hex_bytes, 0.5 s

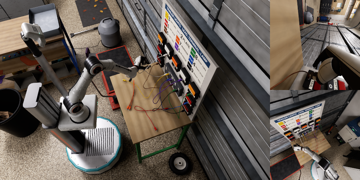R 45 1452 1189, 82 49 30, -35 0 94, 9, tips 21 45 177, 23 89 179, 9 62 98, -14 59 86, -30 56 78. Base. Camera 1564, -5 85 53, 100 5 0

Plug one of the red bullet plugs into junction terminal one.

A7F6E931F87887983EF088008008007F57F18007FA80182E7FC7F582A7F8801827800800800
